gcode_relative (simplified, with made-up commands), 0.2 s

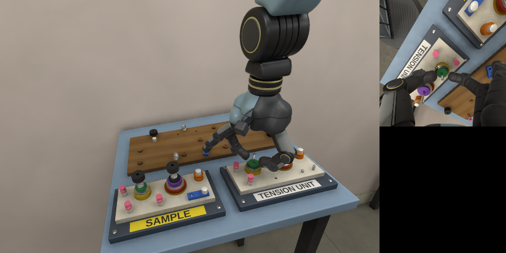R 488 -159 57, 4 0 -100, 100 8 4, 23, tips 0 -25 158, 30 114 165, 0 22 160, -30 115 165. Base. Camera 307 201 382, 64 -59 -50, -71 -70 -8

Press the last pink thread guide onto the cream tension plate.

G91 G1 X4.3 Y-6.1 Z20.5 A0.0 B0.0 C0.2 S14.7
M100 (thumb) 0.0 5.0 -1.1
M100 (index) 0.0 3.8 -3.5
M100 (middle) 0.0 -6.2 -1.4
M100 (ring) 0.0 3.4 -2.8
